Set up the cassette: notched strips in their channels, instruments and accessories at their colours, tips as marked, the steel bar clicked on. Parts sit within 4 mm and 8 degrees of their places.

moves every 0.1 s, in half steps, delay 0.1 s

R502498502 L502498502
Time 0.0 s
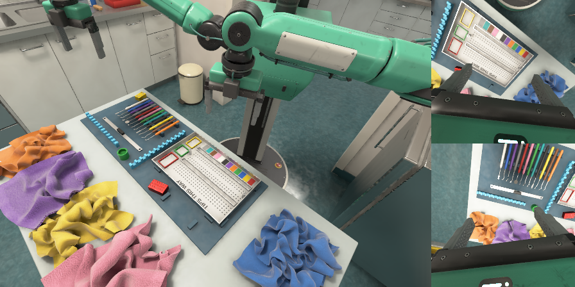C547 R408578407500600501595500468110e418540498 L517591354500600500595500469110e608547339

B502505503
B506517510
R508496498 B511533518
B514544525
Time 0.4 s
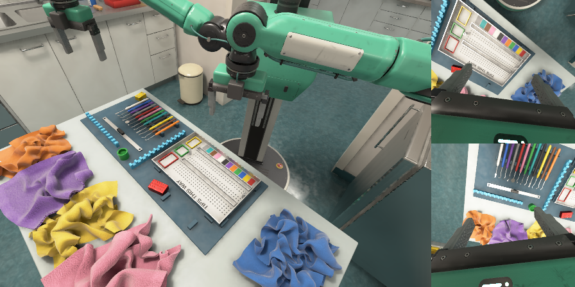C547 R411579402501600500595499470110e420540494 L522591351501600500596499470110e612547337

B515548527
B514544525
B511533518
B505516509
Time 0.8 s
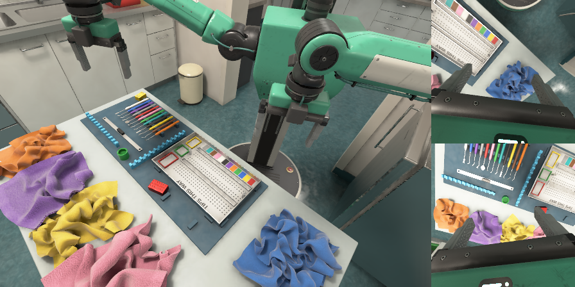C547 R436578377499600501597501477110e434539472 L550591334500600501598501478110e638547329

hold
hold
hold
hold
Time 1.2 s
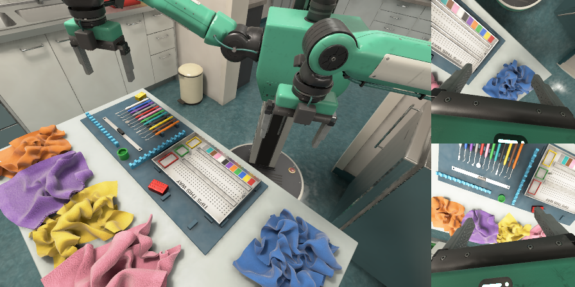C547 R436579376500600500597500478110e437540467 L550590335500600500598500478110e643547328

hold
hold
hold
hold
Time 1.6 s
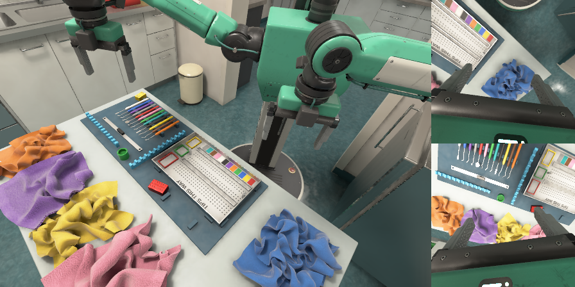C547 R437578375500600501597500478110e438540467 L552591334500600500598500479110e643547328

hold
hold
R495512507500492500460 L517498495500498500500
R482532514500482500460 L532498488500494500500
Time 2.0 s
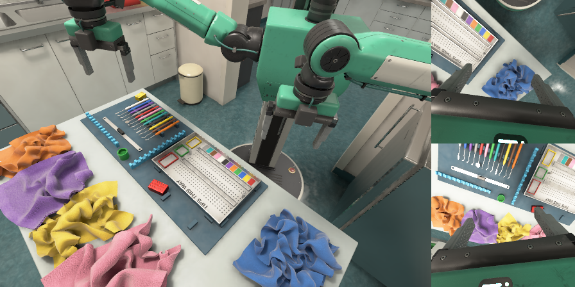C547 R437579375500600501598500478110e438540467 L551591334500600500598500479110e643547328

R469550518500472500460 L555498477500490500500
R463558521500466500460 L571498468500488500500
R462562524500464502460e485558517 L584498461500486500500
R461562522498464502460e496530523 L590500458500484500500
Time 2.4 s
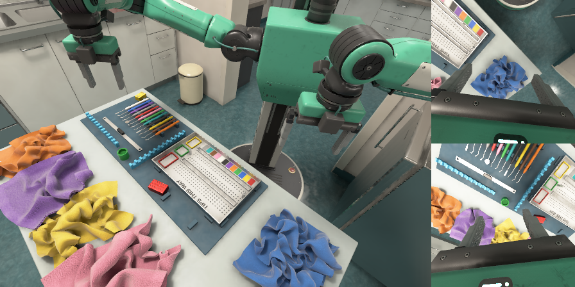C547 R430590379501600500600499499070e433552470 L563591328500600500599500486110e653548327

R462562524498464500460e503512524 L592498458500484500500
R462562526500464500477e502514522 L590498460500484500500
R460564524500464502500e502514518 L584498461500484500500
R460566524500462502500e503506514 L579500464500486500500
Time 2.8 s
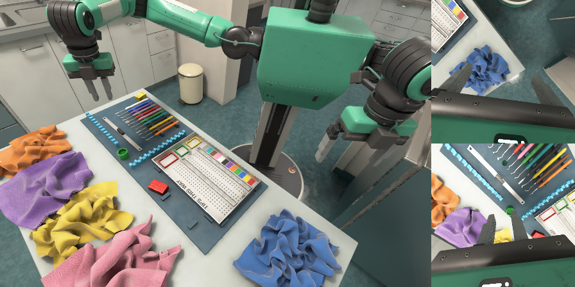C547 R421604383500600500597500526028e433557475 L582591319500600501600500498110e671551329

R462564524500462502500 L562500472500490498500
R462562524500464500500 L543498481
R461564522500464500500 L521498492
R465568521500464502500
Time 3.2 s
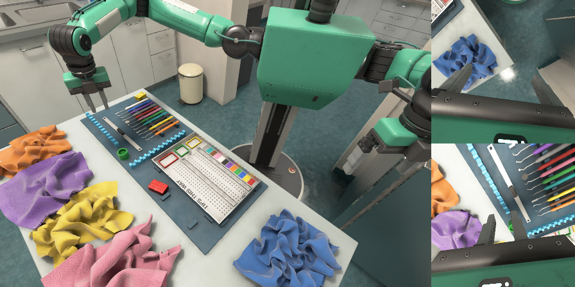C547 R412618388501600500586499551028e434557479 L593591314500600501600500504110e682553331

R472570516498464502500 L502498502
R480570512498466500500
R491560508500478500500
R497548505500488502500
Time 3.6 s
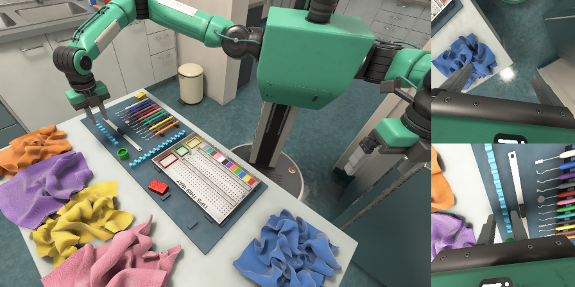C547 R406633391501600500571500571028e434559479 L593591314500600501600500504110e683553332

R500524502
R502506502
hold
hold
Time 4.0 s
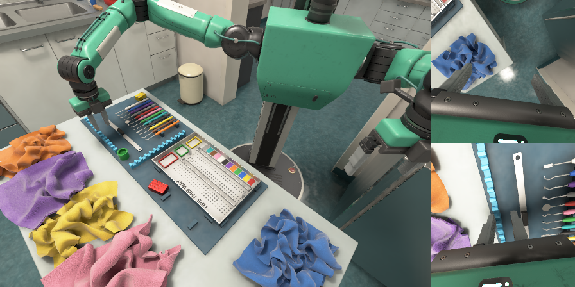C547 R406638391500600500568500573028e433560478 L593591314500600501600500504110e683553332

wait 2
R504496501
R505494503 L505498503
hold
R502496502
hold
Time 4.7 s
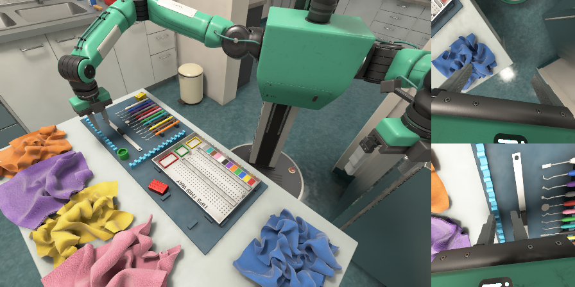C547 R406638391500600500569500573028e434560478 L594591314500600501600500504110e683553332

hold
R491512498 L502498502
R480524494502500500500
R480524494
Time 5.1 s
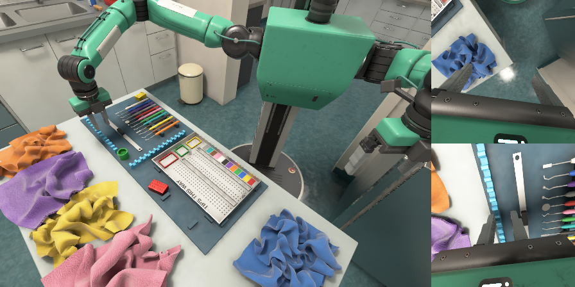C547 R406639391500600500569500573028e433561478 L594591314500600501600500504110e683553332

R487516496
R496516499
R500520502
R502518502
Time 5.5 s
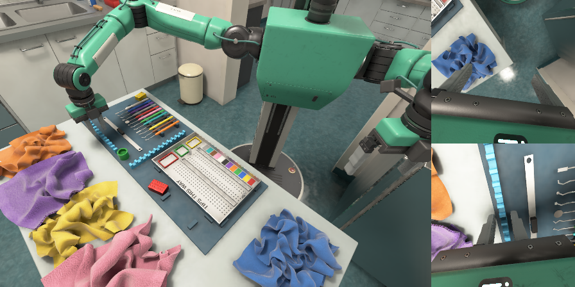C547 R402644390500600501569499573028e432565475 L593591314500600501600499504110e683553332

R502510502
R502504502
hold
hold
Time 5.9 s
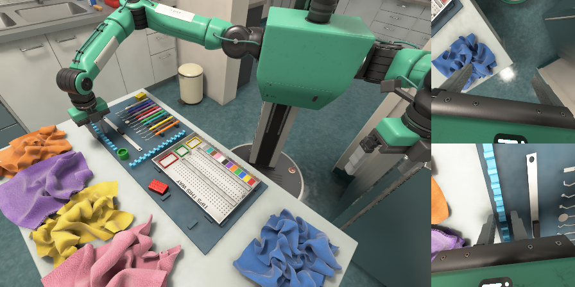C547 R402647390500600501569499573028e431566475 L593591314500600501600499504110e683553332

R502496502500500500472
hold
hold
hold
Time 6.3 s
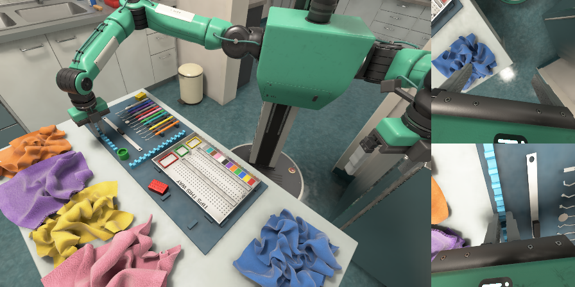C547 R402647390500600501569499573012e431566475 L593591314500600501600500504110e683553332

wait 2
R502476502
R506452501
R529434494
R558432486498500500500
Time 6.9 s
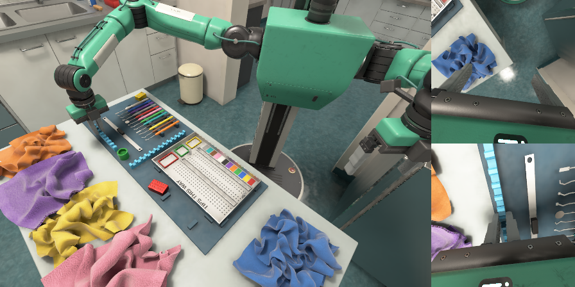C547 R402642390500600501569499573012e432565475 L593591314501600501600499504110e683553332

R585452477496500501500
R602478472496500501500
R610496468496500503500
R610500468494500503500
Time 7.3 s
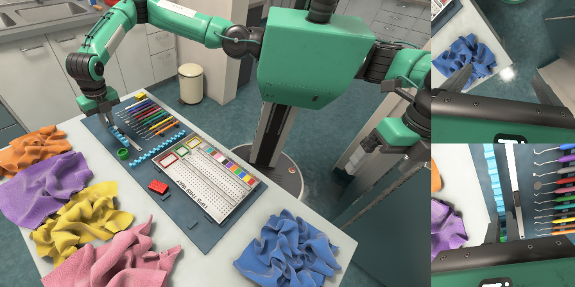C547 R419633385499600499569501573012e433562477 L594591314500600501600500504110e683553332

R612498470494500501500
R612498470496500501500
R612498470496500501500
R612498470494500501500
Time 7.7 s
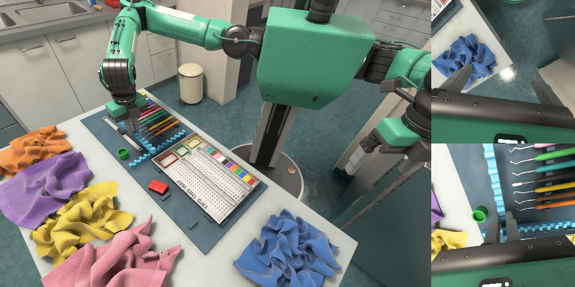C547 R442633378497600496569505572012e430570473 L594591314500600501600499504110e683553332

R612498470
R612498468496500503500
R610498468496500503500
R610498468494500503500e517592391
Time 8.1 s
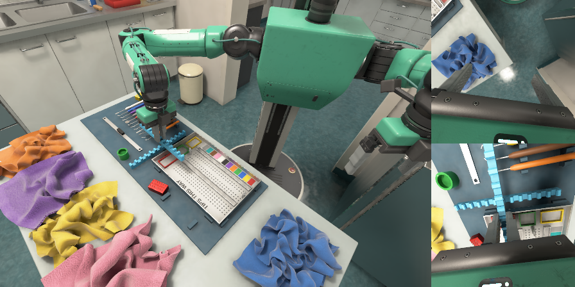C547 R465633371496600492569509572012e429595458 L593591314501600501600499504110e683553332

R612498470e515552391
R614498469496498501500e520526384
R612498468494498501500e520504386
R612500470494500501500e526494383
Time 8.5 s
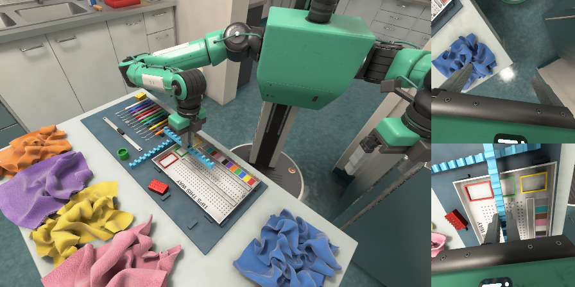C547 R489633364494599489568512572012e432608435 L594591314501600501600499504110e683552332

R610502470496500501500e532484382
R602510472496500501500e536478391
R573524479e528482427
R541534492498500500500e516498466
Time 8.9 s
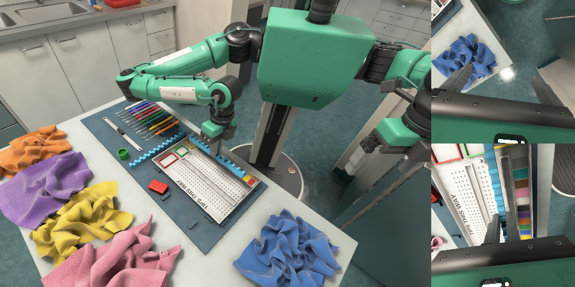C547 R511634358492599486568516571012e439605410 L594591314500600501600500504110e683553332

R514524499
hold
hold
hold
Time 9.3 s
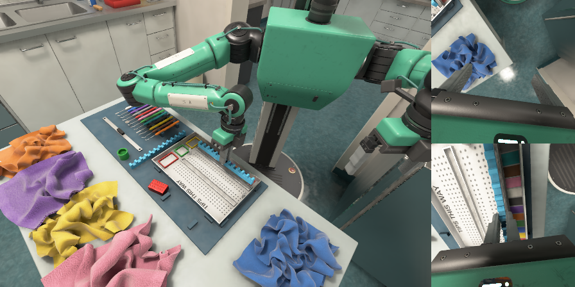C547 R516639356492599485568516571012e441605406 L594591314500600501600500504110e683553332

hold
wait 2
R500500502
hold
hold
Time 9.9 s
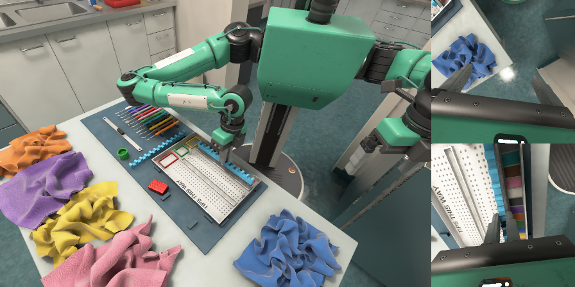C547 R516639356492599485568516571012e441605406 L594591314500600501600500504110e683553332

hold
R500504500
R500510500498500500500
R500514500
R500514502
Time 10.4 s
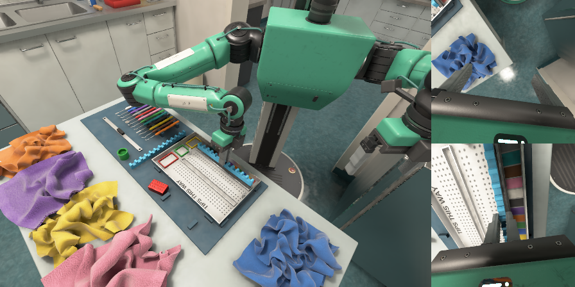C547 R516641356492598485568517571012e440606407 L594591314500600501600500504110e683553332

R500508502
R503502504
R501500506
R502502508502500500500
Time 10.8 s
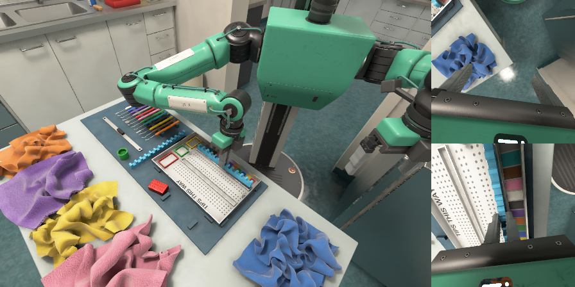C547 R516643356492598484568517571012e440607407 L594591314500600501600500504110e683553332

R499504506509500494500
R500506502518500488500
R500508500522500486500
R500510500520500490500
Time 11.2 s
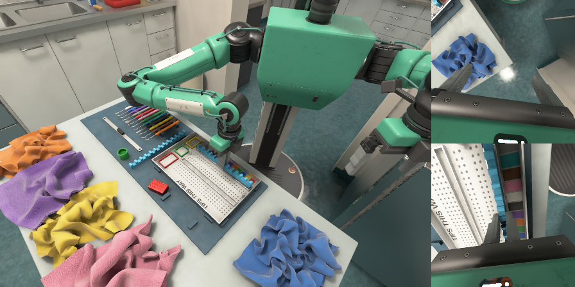C547 R516644356497600493568507573012e440607408 L594591314500600501600500504110e683553332

hold
R502504500504500499500
hold
hold
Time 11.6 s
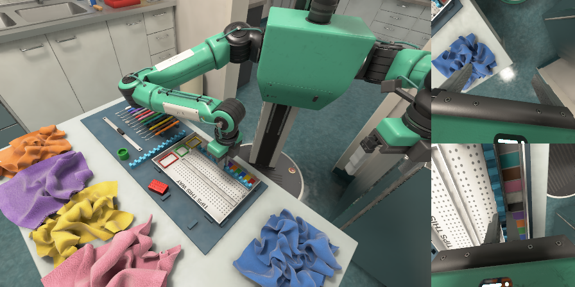C547 R516646356500600500569500573012e441608408 L594591314500600501600500504110e683553332

R500498502
hold
R500498502500500502510
R502498502500500502506
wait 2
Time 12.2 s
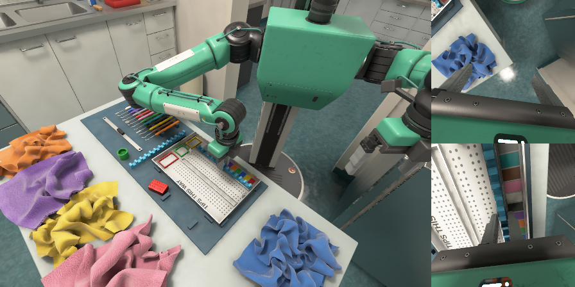C547 R516646356500600501569500573018e441608407 L594591314500600501600500504110e683553332

hold
R500498502
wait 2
R500476502
R497458505e491464496
R480458514500508500500e479454516
R462472524500518500505e470462543
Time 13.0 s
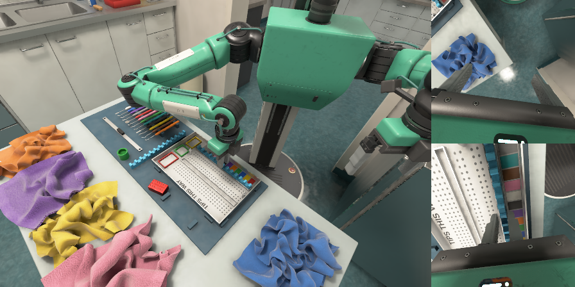C547 R515642356499600500569500573018e440605407 L594591314500600501600500504110e683553332

R457488529500528500500
R460496526500536500500
R464498523500538500500
R464498523500538500500
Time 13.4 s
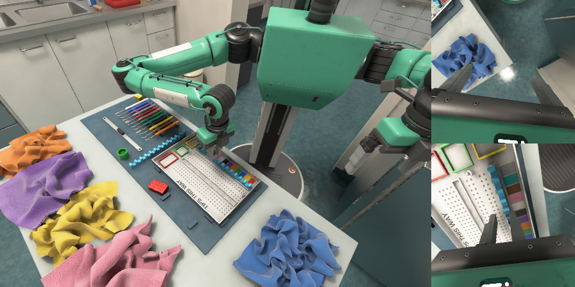C547 R507638361500600500581500558023e435599416 L594591314500600501600500504110e683553332

R464498523500540500500
R464498523500540500500
R466498523500538500500
R466498523500538500500
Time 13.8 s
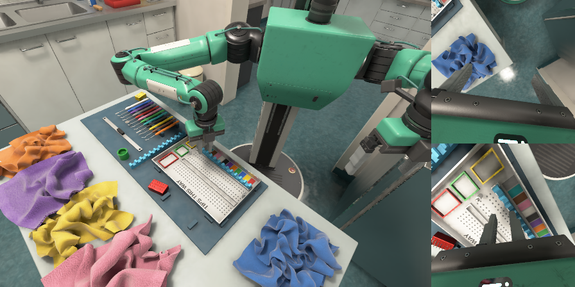C547 R499638366500600500595500533023e431596427 L594591314500600501600500504110e683553332

R464498523500540500500
R464498523500540500500
R466498523500538502500
R465498521500538502500
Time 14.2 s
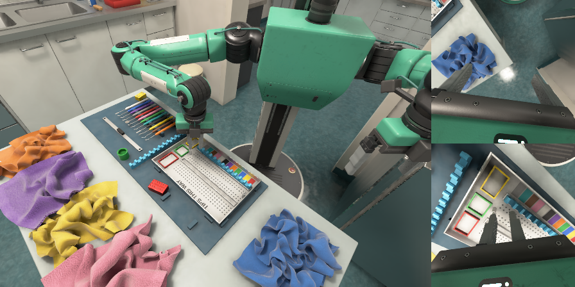C547 R491638370500600500600500504023e429593438 L594591314500600501600500504110e683553332

R463498521500538500500
R464498523500538500500
R464498523500540500500
R466498523500540500500
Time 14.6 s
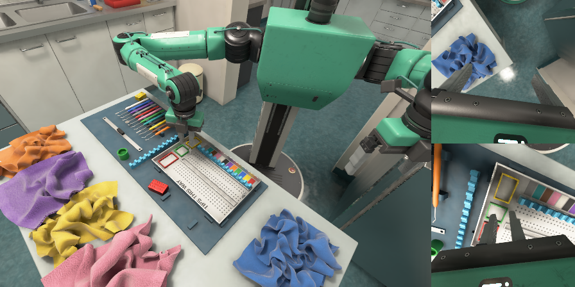C547 R483638375500600501597500476023e428590449 L594591314500600501600500504110e683553332

R466498523500538500500
R466498523500538500500
R466500523500538500500
R466500523500538500500
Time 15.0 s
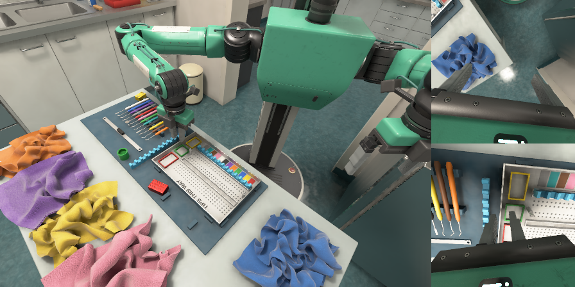C547 R476638379500600501586500450023e428585459 L594591314500600501600500504110e683553332

R469506520500530500500
R477512517500518502500
R488508511500508502500
R496502503500502500500
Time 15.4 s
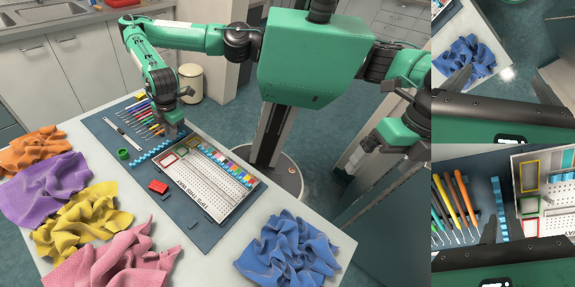C547 R469640383500600501574500432023e429581467 L593591314500600501600500504110e683553332

hold
R502498502
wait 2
R504496501
hold
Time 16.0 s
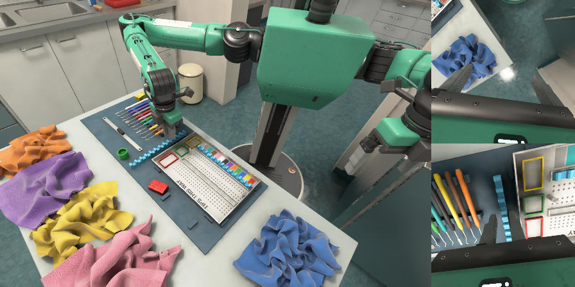C547 R468640384500600501573500432023e429581468 L593591314500600501600500504110e683553332

hold
hold
R481504477
R461510455
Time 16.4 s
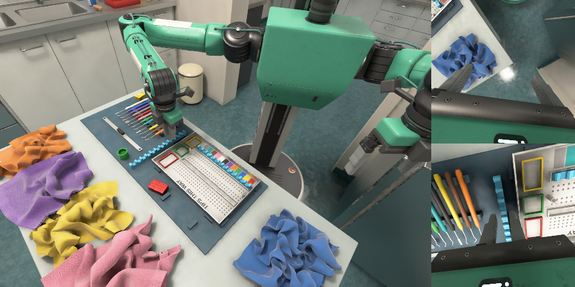C547 R468640383500600501573500432023e429581467 L594591314500600501600500504110e683553332

R461510455500502500500
R473508469
R487512486498500502500
R498518498
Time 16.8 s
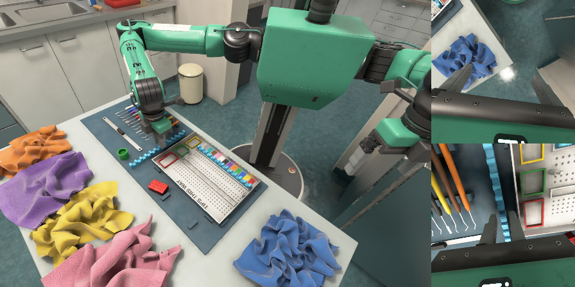C547 R460643375501600501572500431023e428584462 L593591314501600501600499504110e683553332

R502516502
R502512502
hold
hold
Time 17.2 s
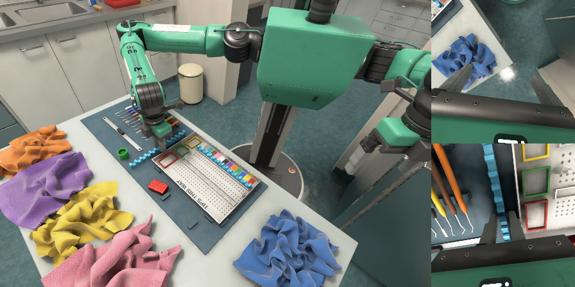C547 R460647375500600501573501431023e428585461 L593591314500600501600500504110e683553332

hold
R502498502500500500478
hold
hold
hold
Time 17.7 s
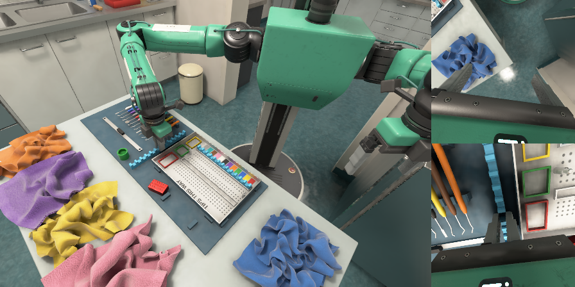C547 R460647375500600501573501431012e428585461 L594591314500600501600500504110e683553332

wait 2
R502478502
R504456501
R513440493500494500500
R522438488500488502500
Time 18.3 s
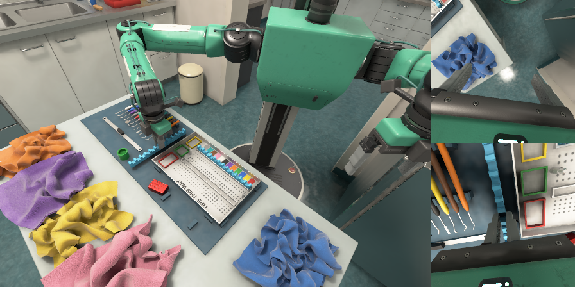C547 R460643375500600501573501431012e428584462 L593591314501600501600499504110e683553332

R529454482501478504500
R531476482501470504500e497510456
R533488479501466504500
R533492479501466504500
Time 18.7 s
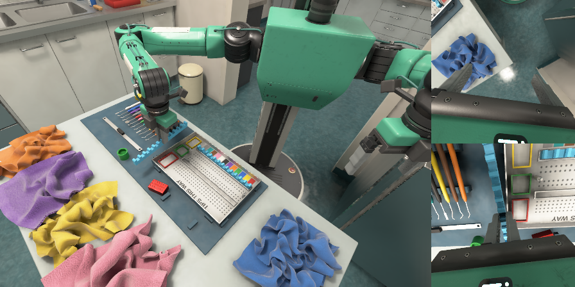C547 R466634371498600501582502443012e427586455 L594591314500600501600499504110e683553332

R535496479501466504500
R533498479501466504500
R533498479501468504500
R535498479499468504500
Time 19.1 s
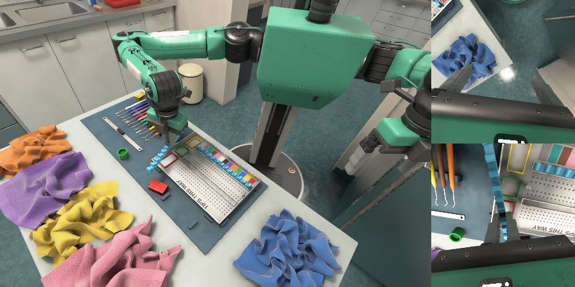C547 R472633366495600501594505465012e428589445 L593591314501600501600499504110e683552332

R535498479499466504500
R532496477499466504500
R532496477499468504500
R532498477499468504500
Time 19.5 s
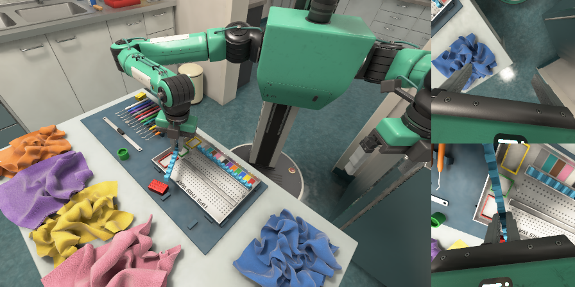C547 R479633361492600499599508489012e429592436 L594591314500600501600499504110e683552332

R533498479498466502500
R535498479498466502500
R534498477499468504500
R534498477499466504500e510500457
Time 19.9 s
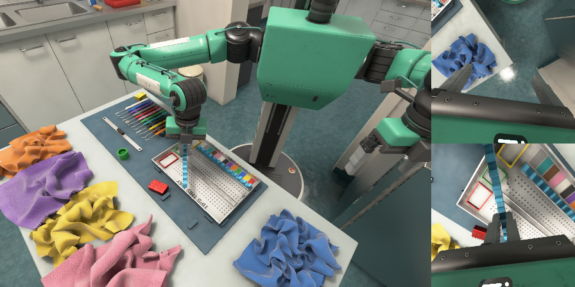C547 R485633357491599496599510513012e431595428 L594591314500600501600499504110e683552332

R534496477496466503500e513502461
R532496477496468503500e513506463
R533498479496468503500
R535500479496466503500
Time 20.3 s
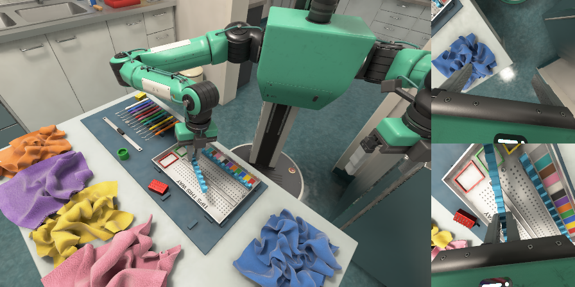C547 R492633351489599492592513537012e433596420 L594591314500600501600500504110e683552332

R534500477496466503500
R532504477496466503500
R531512480496466503500
R527518482496470503500
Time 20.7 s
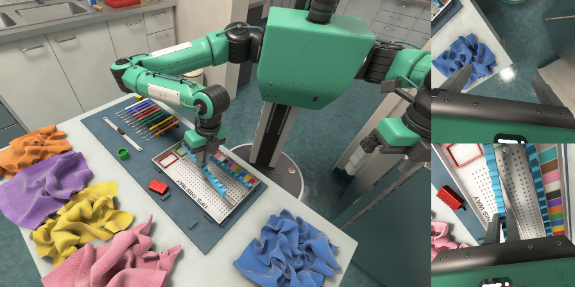C547 R499634346490599487580515558012e436597413 L594591314500600501600500504110e683553332

R520526488498478500500
R513530493498486500500
R506520499
R502506502
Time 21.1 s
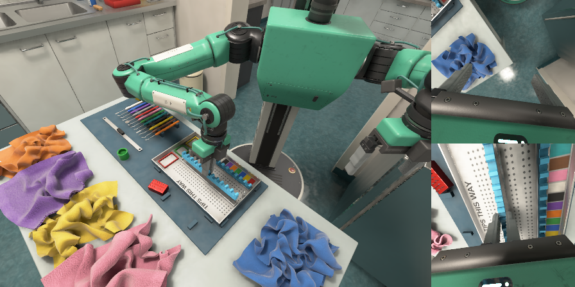C547 R503639343492598484568517571012e437600410 L594591314500600501600500504110e683552332

hold
hold
R501508504
R499516504
R500512502
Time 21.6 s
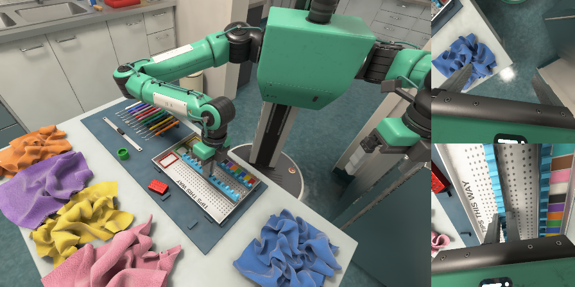C547 R503641343492598484568517571012e437601411 L594591314500600501600500504110e683552332

R500504502
R501500506
R500502508502500500500
R501502506511500494500
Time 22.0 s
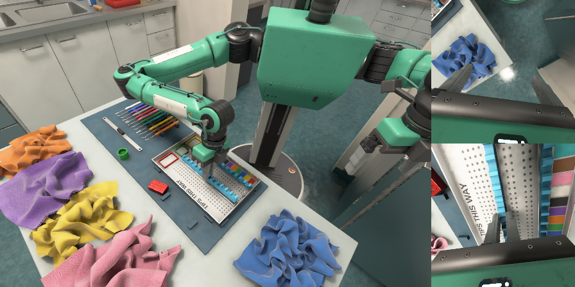C547 R503643344492598484568517571012e437601411 L594591314500600501600500504110e683553332

R500506502518500488500
R500508502522500488500
R500510500518500490500
R502506502511500496500
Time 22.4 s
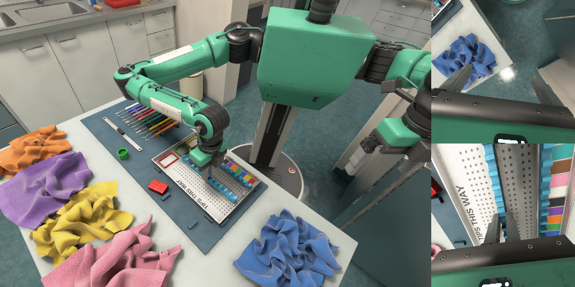C547 R503644344498600495569505573012e438602410 L594591314500600501600500504110e683552332

R502502502
R502500502
R502500502502500500500
R502498502
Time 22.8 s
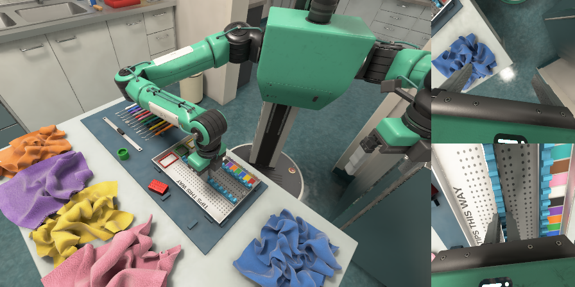C547 R503646343500600500569501573012e438603409 L594591314500600501600500504110e683552332

R502498502500500500500
R502498502500500500510
R502498502500500500506
hold
